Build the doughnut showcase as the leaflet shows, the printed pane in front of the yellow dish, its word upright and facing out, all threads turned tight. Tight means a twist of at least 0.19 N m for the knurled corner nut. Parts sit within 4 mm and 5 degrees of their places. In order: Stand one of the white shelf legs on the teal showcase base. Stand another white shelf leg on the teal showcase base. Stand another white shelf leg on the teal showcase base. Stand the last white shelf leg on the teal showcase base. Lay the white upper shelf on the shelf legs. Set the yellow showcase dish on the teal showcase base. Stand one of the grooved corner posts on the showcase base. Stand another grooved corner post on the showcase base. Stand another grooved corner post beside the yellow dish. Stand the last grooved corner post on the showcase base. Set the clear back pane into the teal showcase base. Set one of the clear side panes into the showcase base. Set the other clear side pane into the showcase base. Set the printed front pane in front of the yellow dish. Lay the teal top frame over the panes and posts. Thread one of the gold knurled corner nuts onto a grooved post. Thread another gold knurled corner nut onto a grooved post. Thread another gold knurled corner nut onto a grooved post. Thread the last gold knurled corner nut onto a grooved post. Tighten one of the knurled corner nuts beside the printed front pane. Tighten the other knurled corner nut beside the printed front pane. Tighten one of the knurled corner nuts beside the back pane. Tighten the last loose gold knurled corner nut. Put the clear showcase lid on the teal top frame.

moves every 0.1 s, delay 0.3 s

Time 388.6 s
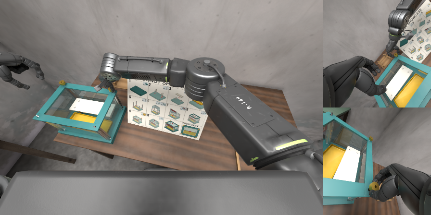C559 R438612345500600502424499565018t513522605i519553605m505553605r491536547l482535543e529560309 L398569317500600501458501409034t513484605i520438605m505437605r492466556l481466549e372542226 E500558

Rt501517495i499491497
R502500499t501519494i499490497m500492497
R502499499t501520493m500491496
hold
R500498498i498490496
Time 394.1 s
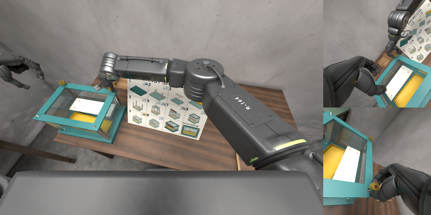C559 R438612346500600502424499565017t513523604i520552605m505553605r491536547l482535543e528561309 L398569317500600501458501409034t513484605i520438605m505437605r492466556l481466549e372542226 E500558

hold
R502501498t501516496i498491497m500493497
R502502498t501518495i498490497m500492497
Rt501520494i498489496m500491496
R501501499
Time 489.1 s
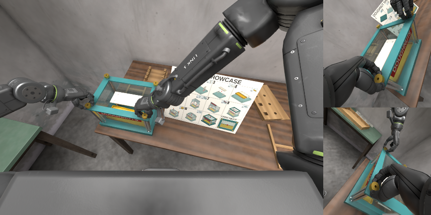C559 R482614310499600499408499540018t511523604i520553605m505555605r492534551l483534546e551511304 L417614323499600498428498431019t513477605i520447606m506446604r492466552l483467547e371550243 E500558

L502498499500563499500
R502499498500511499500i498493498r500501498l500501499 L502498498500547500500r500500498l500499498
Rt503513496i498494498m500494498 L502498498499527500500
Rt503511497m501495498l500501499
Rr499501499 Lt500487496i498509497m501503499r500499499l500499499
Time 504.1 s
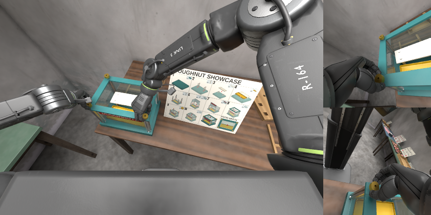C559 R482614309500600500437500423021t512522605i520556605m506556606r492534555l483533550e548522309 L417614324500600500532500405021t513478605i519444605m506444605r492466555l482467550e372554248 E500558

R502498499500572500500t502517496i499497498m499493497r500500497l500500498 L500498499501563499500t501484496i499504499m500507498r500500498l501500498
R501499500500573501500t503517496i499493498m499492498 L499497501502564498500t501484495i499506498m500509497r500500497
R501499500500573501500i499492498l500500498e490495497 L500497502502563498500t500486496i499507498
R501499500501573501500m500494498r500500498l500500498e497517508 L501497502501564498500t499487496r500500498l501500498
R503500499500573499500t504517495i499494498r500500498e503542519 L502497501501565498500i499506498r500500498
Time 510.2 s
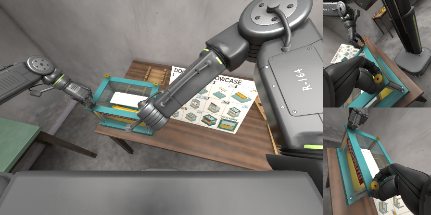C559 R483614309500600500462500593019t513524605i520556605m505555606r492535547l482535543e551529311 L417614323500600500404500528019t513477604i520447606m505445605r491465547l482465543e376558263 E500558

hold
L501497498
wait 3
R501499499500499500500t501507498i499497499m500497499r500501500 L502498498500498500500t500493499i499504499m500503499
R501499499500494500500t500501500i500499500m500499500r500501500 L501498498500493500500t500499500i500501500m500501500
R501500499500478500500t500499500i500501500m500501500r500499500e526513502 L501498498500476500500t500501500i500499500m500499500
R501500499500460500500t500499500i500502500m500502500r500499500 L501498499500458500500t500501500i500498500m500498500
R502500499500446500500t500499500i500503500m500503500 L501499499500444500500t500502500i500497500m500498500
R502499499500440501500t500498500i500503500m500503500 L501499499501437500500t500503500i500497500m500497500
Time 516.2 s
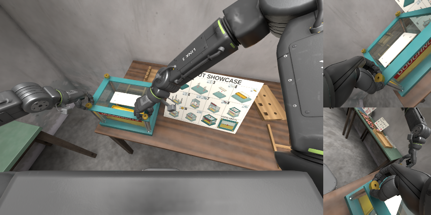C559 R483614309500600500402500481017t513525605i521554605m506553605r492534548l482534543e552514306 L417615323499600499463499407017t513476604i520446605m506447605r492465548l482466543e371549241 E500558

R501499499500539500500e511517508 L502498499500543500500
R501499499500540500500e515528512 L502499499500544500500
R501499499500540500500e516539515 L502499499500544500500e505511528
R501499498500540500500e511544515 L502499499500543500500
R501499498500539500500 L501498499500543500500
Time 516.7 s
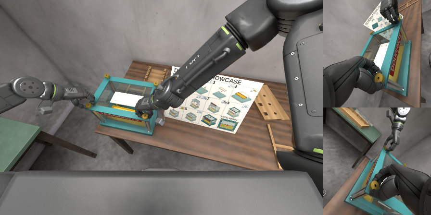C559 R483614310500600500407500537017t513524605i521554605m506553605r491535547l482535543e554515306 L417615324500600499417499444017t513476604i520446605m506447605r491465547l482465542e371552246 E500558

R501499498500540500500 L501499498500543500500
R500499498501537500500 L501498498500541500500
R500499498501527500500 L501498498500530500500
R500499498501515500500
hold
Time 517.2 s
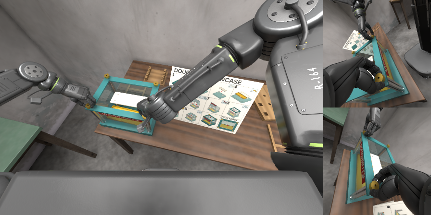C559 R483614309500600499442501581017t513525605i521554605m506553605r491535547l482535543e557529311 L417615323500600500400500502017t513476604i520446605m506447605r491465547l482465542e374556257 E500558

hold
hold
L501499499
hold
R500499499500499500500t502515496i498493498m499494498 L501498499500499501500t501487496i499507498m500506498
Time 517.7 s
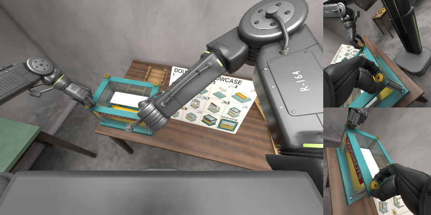C559 R483614309500600500463500593017t513525605i521554605m506553605r491535547l482535543e553532312 L417615323500600500404500528017t513476604i520446605m506447605r491465547l482465542e376558262 E500558

R500498499500498500500t500501500i500499500m500499500 L501498499500498501500t500501500i500501500m500501500
R500498499500486500500t500499500i500501500m500501500e513501500 L501498499500486501500i500499500m500499500
R501499499500468500500t500499500i500502500m501502500e537514501 L501498499500467500500t500501500i500498500m500498500
R501499499500452500500t500499500i500502500m500502500 L501499498500449500500t500501500i500497500m500498500
R502499499500442501500t500498500i500503500m500503500 L501499498501439500500t500502500i500497500m500497500
R502499498500439501500t500492499i500508500m500508499r500499503l500498502 L501498498501435500500t500507500i500493500m500493500r500500502l500501503
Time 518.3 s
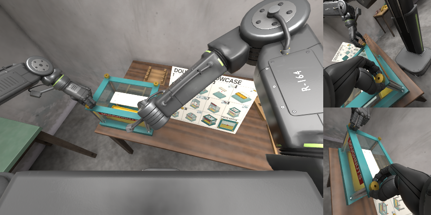C559 R483614309500600500456500590021t512522605i521556605m505555606r491535547l482535543e553532312 L417615324499600500402499520021t513478605i521444605m506446606r491465547l482465542e376558262 E500558

R501499498500437501500t500493499i500506500l500499502e491451487 L501498498501435500500i499495500r500501503
R500499499500438502500t500496500m500505500r500499506l501498505 L501498498502435499500t500504500r500501506l501502505
R499497501500439502500m500501500l500499503e427430474 L501499498502436499500l500501502
R500496503500440502500t500501500i499500500e428451477 L502498499502437499500
R503496501500439500500r500500502l500500501e445480486 L503498499502436499500r500500502l500500501
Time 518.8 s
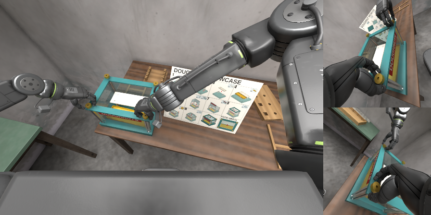C559 R482615309501600500404501529035t512515604i521563606m506563605r492534550l482534545e565528310 L416615323498600498420497440034t513484605i520437605m506438606r491465549l482466545e371552247 E500558

R505498499500438498500r500500502l501500501e469507500 L503498501502435500500m499499500r500500502
R506500499500438498500e485524510 L503497502503434500500
R505501500500447498500l500500501e493529513 L502497502503443501500l500500501
R505501501500466498500l500500502e496522510 L501497501503462501500r500500501l500500501
Re497512505 Ll500500501
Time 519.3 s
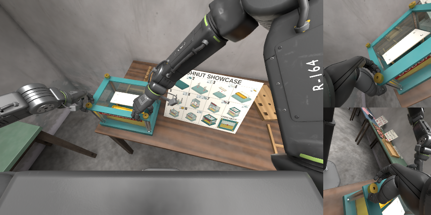C559 R482614309498600500416499446035t513516604i520563605m506563605r492534555l482533548e543512304 L417615323500600497497497400035t513485605i520437605m505437605r491466554l482467548e371550243 E500558

R502500499500495499500 Ll501500501
hold
Ll501500501
hold
hold
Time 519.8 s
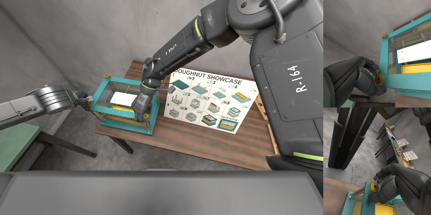C559 R483614309500600500442500418035t512516604i520563605m506563605r492534555l482533550e542519307 L417614323500600500539500408035t513485605i520437605m505437605r491466555l482467549e372554250 E500558

hold
L501499500
hold
hold
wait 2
R501500499500501500500t500502500i500497500m500498500 L501500499500501500500t500497500i500502500m501502500
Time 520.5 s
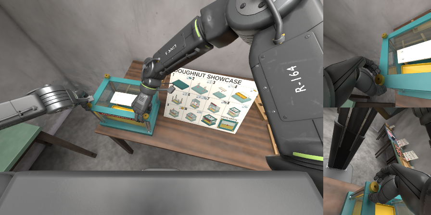C559 R483614309500600500442500418035t512516604i520563605m506563605r492534555l482533550e541519307 L417614324500600500539500408035t513485605i520437605m505437605r491466555l482467550e372555250 E500558

R501501499500502500500t500505500i500495500m500495500e505504502 L501501499500502500500t500495500i500505500m501505500
R501501499500503500500i500495500e507505503 L501501498500503500500t500495500m500505500
R501500500501503500500t500504500i500494500m500495500e508505503 L501500499500503500500t500495500i500505500m500505500
Rt500504500i500494500m500495500e508505503 Lt500496500i500505500m500505500
R502499499500502500500t500504500i500494500m500495500 L501499499500502500500t500496500i500505500m500505500
R501500499500502500500t500502500m500495500 L501499499500502500500t499500500i500505500m500506500
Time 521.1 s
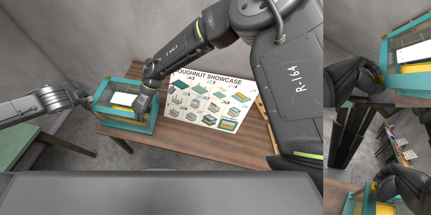C559 R483615309500600500441500420026t513520604i520558606m506559605r492534555l482533550e542520307 L417615324500600500537500407026t513480605i520442605m505441605r491466555l482467550e372555250 E500558

R501500499500503500500i500498500m499500500e506504502 L501499499500503500500t500495499i500502499m500503499
Rt501512497i499494498m499496498r500500499l500500499e504504502 Lt501484496i499506498m500506497r500500498l500500499
R501500499500502501500t502522493i499490496m499492496r500500497l500500498e502502501 L501499499500503500500t502474491i498509497m499510495l500500498
R501500499500502501500t503528490i498486495m500488495l501500498e499500500 L501499499t503473489i498512496m499512494r500500497
R501499499500504500500t503526490l501501498 L501499499500504500500t502473489i498513495m499514493l501500498
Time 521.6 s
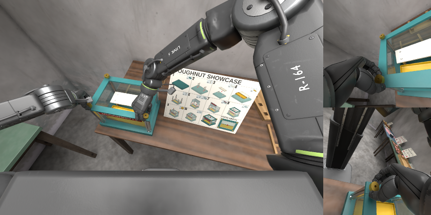C559 R483614310500600500438500422021t513521605i520554606m505555605r492534555l482533550e545521308 L417615324500600500534500406020t513479605i520446605m505446606r491466555l482467550e372554249 E500558

R501499499500511500500i498486495m500487495r500500498l501501498 L500499499500510500500t502475490i498514495r500500498l501500498
R501499498500518500500r500500498 L500499499500518500500m500514494r500500498
R501499499500524500500r500500498l500500498 L501499499501524500500r500500498l500500498
R502499499500527500500 L501499499501527500500
R502499499500528500500r500500498l500500498 L501499498501527500500r500500498l500500498
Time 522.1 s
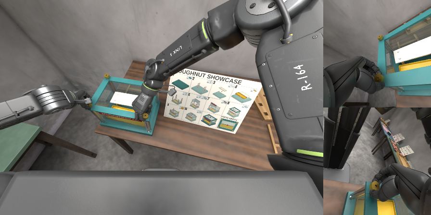C559 R483615310500600500432500427017t513524604i521553605m506554605r492534552l482534547e546520308 L417615324500600499526499404017t514476604i520447605m504446605r492466552l483467547e372553248 E500558

R501499499500528500500 L501499499500528500500
R501499499500531500500 L501499499500532500500
R501499499500535500500t504525490r500501498l500501498 L501499499500537500500t499475490r500499498l500499499
R501499499500538500500 L500499499500541500500
R501499499500539500500 L500499499501542500500
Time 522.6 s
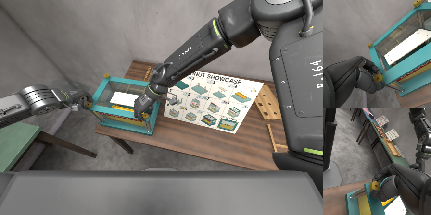C559 R483615310500600500410500457017t512524604i521553605m506554605r492534549l482534545e550517307 L417615324500600500489500401017t515476604i519447605m505446605r492466549l482467544e371550243 E500558

R501499499500539500500 L501499500501542499500
R501499499500540500500t505525490m499486494r500501500 L501499500500543499500
R501499499501540500500e503504502 L501499500500543499500t498475490i499513496r500499499l500499499
R501499499501540500500e509515507 L501499499500543499500
R502499499501539500500e515527512 L502499499500543499500
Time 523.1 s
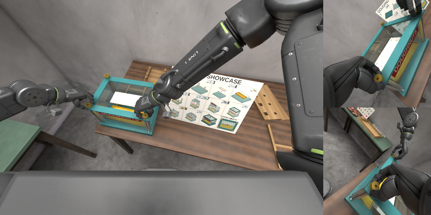C559 R483614310500600499400500509017t512524604i521553605m506554605r492535547l482535543e553513306 L417615324499600500437499422017t515476604i519447605m505446605r492465548l482466543e371550242 E500558

R502499498500539500500e517538515 L502499499500544500500
R502500498500539500500e513544515 L502499499500544500500e508511531
R502500499500540500500 L502499499500544500500
R502499499500540500500 L502499499499543500500
R501499499500538500500 L501499498499541501500
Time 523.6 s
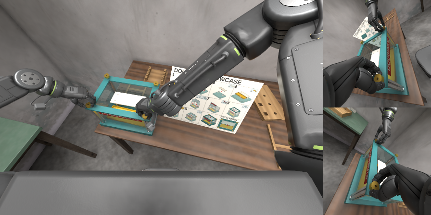C559 R483615310500600500421500561017t513524604i521552605m506554605r492535547l482535543e557520308 L417615324500600500404500472016t514476604i521448605m505446605r492464547l482465542e372554250 E500558

R500499498500527500500 L501499499499530501500
R500499498501515500500
hold
Lt498478492i498509497m500512495
Lt497482494i498507497m500510496
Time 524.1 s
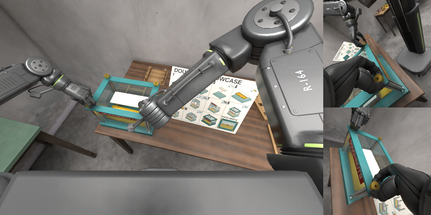C559 R483614309500600499460501592017t513524604i521552605m506554605r492535547l482535543e554531312 L417615324500600500403500525016t513476604i521448605m505446605r492464547l482465542e376558262 E500558

hold
Lt498482494
hold
hold
hold
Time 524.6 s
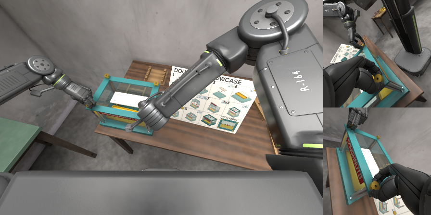C559 R483614309500600500462500593017t513524604i521552605m506554605r492535547l482535543e553532312 L417615324500600500404500528017t512476604i520448605m505445605r492464547l482465542e376558263 E500558

R500498499500498500500t502514496i498493498m499493497 L501498499501499500500t500490497i499504499m500506498
R500498499500494500500t499500500i500499500m500499500 L501498499501494500500t500499500i500501500m500501500
R500498499500478500500t500499500i500501500m500501500e524507501 L501498498501476500500t500501500i500499500m500499500
R501498499500460500500t500499500i500502500m500502500e543513500 L501498498500457500500t500501500i500498500m500498500
R502499498500446500500t500499500i500502500m500502500 L501498498500443500500t500501500i500498500m500498500
R503499499500440501500t500498500i500503500m500503500 L501498498500437500500t500502500i500497500m500498500
R501499499500437501500t500493500i500508500m500508500r500499502l500500502e507462489 L501499499501435499500t500507500i500492500m500493500r500500502l500501503
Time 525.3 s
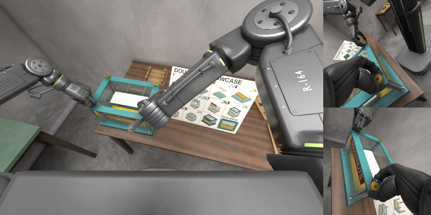C559 R483614309501600500451500587021t513521605i521554606m506555605r492535547l482535543e555532312 L417615324500600500401499514021t512478605i521447605m505444606r492464547l482465542e376558261 E500558

R500499499500437502500t500494500i499507500m500507500r500499505l500499503 L501499499501435499500t500506500i499492500m500495500r500501503
R499498500500438502500t500497500m499504500l500498505 L501499498501435499500t501504500i499495500m500496499r500502504l501502505
R499496501500440502500e424439474 L502499498501437499500r500500504l500501502
R501495502500440501500r500500502l500500502e434465481 L502499498502437499500r500500503
R504497500500439499500l500500501e458495494 L502498500502436499500r500500503l500500501
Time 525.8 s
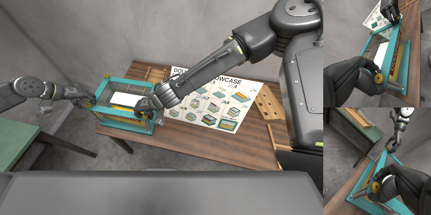C559 R482615309501600500402501520035t513515605i521562606m506563606r492534551l482534545e563525310 L416615324498600499426498433034t512484605i520438605m505438606r492465549l481466545e371551245 E500558

R506500499499438498500r500500502l501500501e478517506 L503498501503434500500
R506501500500440498500e489529513 L503497502503436501500
R505501501500456498500r500500502l500500501e495527512 L502497502503452501500r500500502l500500501
R504501501501475498500t499500500l500500501 L500497500502472501500l500500501
Rl500500501 L500498499l500500501
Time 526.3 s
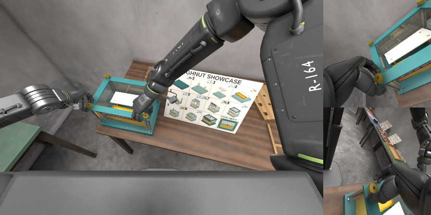C559 R482614309498600500421498439035t513515605i520563606m505563606r492534554l482533548e542512304 L417615323500600498506498400035t513485605i520438605m505437605r492466554l482467548e371551244 E500558

Ll501500502
hold
hold
hold
hold
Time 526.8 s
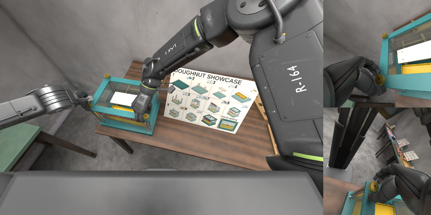C559 R483614310500600500443500418035t512516605i520563606m505563606r492534555l482533550e541518307 L417614324500600500539500408035t513485605i520438605m505437605r492466556l482467550e372554250 E500558

hold
R501500498
hold
R501500499
hold
hold
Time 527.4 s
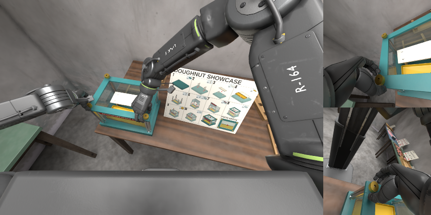C559 R483614310500600500443500418035t512516605i520563606m505563606r492534555l482533550e541519307 L417614324500600500539500408035t513485605i520438605m505437605r492466556l482467550e372554250 E500558

hold
R501500499500501500500t500506500i500493500m500494500 L501500498500501500500t500494500i500504500m500504500
R501501498500502500500e505505503 L501501498500502500500
Rt500506500i500493500m500494500e507505503 L501501498500503500500i500504500m500504500
R502500499500502500500t500506500i500493500m500494500 Lt500495500i500504500m500504500
R502499499500502501500t500505500i500493500m500494500e507505503 L501499499500502500500t500495500i500504500m500504500
R501499499500503501500t500500499i499498499m500494499e507505503 L501499499500502500500t500495500i500504500m500504500
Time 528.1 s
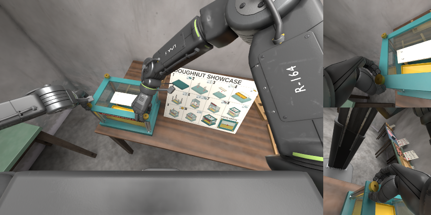C559 R483615310500600500442500419026t512519605i520558606m505559606r492534555l482533550e541519307 L417615324500600500538500407028t513481605i520440605m505439605r492466556l482467550e372554250 E500558

Rt500503499i499497499m500498499e508506503 L501499499500503500500t500501499m500504500
R501500499500503500500t501514496i498492497m500496498r500500499 Lt500495499m500501500
Rt503524493i498488497m500492497r500500497l500500498 L501499499500502500500t501484495i499506498m500505498r500500498l500500498
R501499499500502500500i498487496m500492496l501500498 L501499499500502500500t502474491i499510497m500509496
R501499499500502500500 L501499499500503500500t502472489i498512496m500512495r500500497
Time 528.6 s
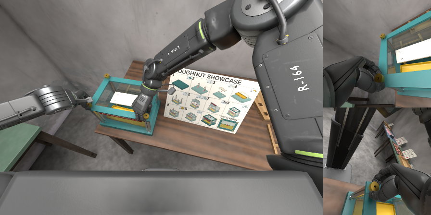C559 R483615309500600500439500421020t512520605i520554606m505553606r492534555l482533550e545521308 L417615324500600500535500406021t513478605i520444605m505444605r492466556l482467550e372554249 E500558

R501499499500504500500m499492496r500500498l501500498 L501499499501504500500i498513496l500500498
R501499499500511500500r500500498 L501499498501510500500t502475490r500500498
R501499499500518500500r499500498l500500498 L501499498500518501500r500500498l501500498
R501499499500524500500 L501499498500524500500m499513494r500500498l501500498
R502499499500526500500r500500498l500500498 L500499499500527500500
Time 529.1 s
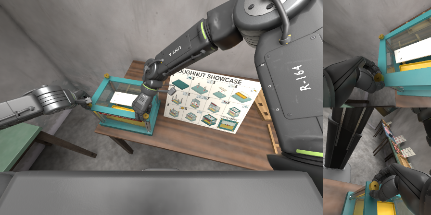C559 R483615309500600500436500423017t512523605i520553606m505552605r492534552l483533548e546521308 L417615324500600500531500405017t514474604i520445605m506444605r492466553l482467548e372554248 E500558

R501499499500528500500 L500499499500527500500r500500498l500500498
R501499499500528500500 L500499499500528500500
R501499499500532500500r500501498l500501499 L501499499500533500500
R501499499500535500500 L501499499500537500500t501475489m500512495r499499498l500499499
R501499499500538500500 L501499500501541500500
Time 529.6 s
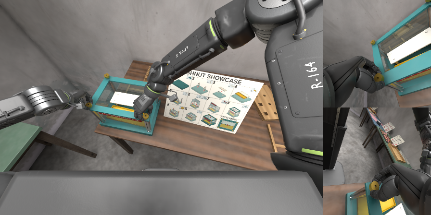C559 R483615310500600500416500446017t511523605i520553606m505552605r492534550l482533545e549518307 L417615323500600500501500400017t514475604i520445605m505445605r492466550l483467545e371551243 E500558

R502499499501539500500t505523492i498486495m500491497r499501499l500501499 L501499500501542499500
R502499499501540500500t506526490i497484494m500490496 L501498500501542499500
R501499499500540500500t506528489i497483494m500489495 L501498500501543499500t500475490r500499499l500499499
R501499499500540501500r500501499e505506503 L501499500500543500500
R501499499500540501500e511516508 L501499499500543500500
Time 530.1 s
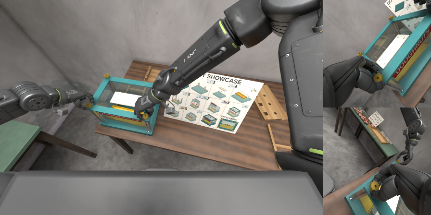C559 R483615310500600500400500492017t511523605i521553606m505552605r492535548l482534544e553514306 L417615323499600499452499412017t514474604i520445605m505445605r491465548l482466544e371549241 E500558

R502499498500540500500t507528489e515529512 L502499499500543500500
R502499498500539499500e517539515 L502499499500544500500
R502499498500539499500e512545515 L502498499500544500500e507511531
R502500498500539499500 L501498499500544500500
R502500499500540500500 L501498499500543500500
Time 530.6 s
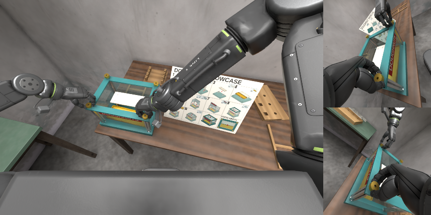C559 R482615310499600500412499547016t510524605i522552606m505552605r491536547l482535543e556517307 L417615324500600500411500455017t513475604i520445605m505445605r491464547l482465543e372553248 E500558

R501499498501538500500 L501499498500541500500
R501499498501528500500t508528488i495483493 L501498498500530501500
L502498498499517501500
R500499499
Rt506521493i498486495m499493497
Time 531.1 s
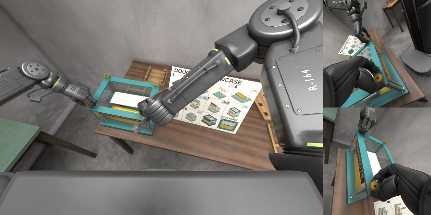C559 R483615309500600499450501587016t511524605i522552606m505552605r491536547l482535543e556531312 L417615323501600501401501513017t513475604i520445605m505445605r491464547l482465543e375557259 E500558

hold
L501499499
Rm500494498
hold
R501499499500499500500t502511497i498493498m500497499 L501498499500499500500t500487496i499506498m500506498
